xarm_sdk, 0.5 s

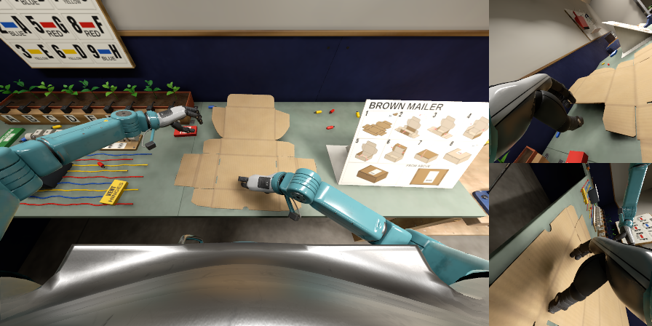R 352 -47 15, 42 -3 -90, 16 99 4, 96, tips 13 -12 123, 21 101 125, 4 106 125. L 566 194 106, 31 -48 -82, -47 67 -57, 31, tips 15 -24 124, 21 -70 125, 4 -70 125. Base. Head 0 57. Camera 93 0 566, 54 0 -84, 0 -100 0
right.set_servo_cartesian([352.0, -47.2, 15.1, 177.2, 25.0, 169.6])
right.set_gripper_position(850)
right.move_thumb(13.4, -12.1, 122.5)
right.move_index(20.6, 100.7, 125.3)
right.move_middle(4.1, 106.4, 125.3)
left.set_servo_cartesian([566.2, 194.0, 105.9, -145.3, -1.1, -145.9])
left.set_gripper_position(279)
left.move_thumb(15.4, -23.6, 124.2)
left.move_index(21.3, -69.8, 125.4)
left.move_middle(4.2, -70.4, 125.5)
base.move(0.0, 0.0, 0.0)
head.move(0.1, 57.2)

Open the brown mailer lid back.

right.set_servo_cartesian([351.8, -50.3, 1.0, 177.9, 24.1, 169.9])
right.set_gripper_position(759)
right.move_thumb(19.4, -5.1, 123.5)
right.move_index(23.0, 89.8, 127.5)
right.move_middle(4.0, 106.3, 125.3)
left.set_servo_cartesian([595.2, 188.6, 75.3, -152.4, -30.0, -125.5])
left.set_gripper_position(278)
left.move_thumb(15.1, -23.3, 124.2)
left.move_index(21.0, -69.5, 125.4)
left.move_middle(4.1, -70.3, 125.5)
base.move(0.0, -0.1, 0.0)
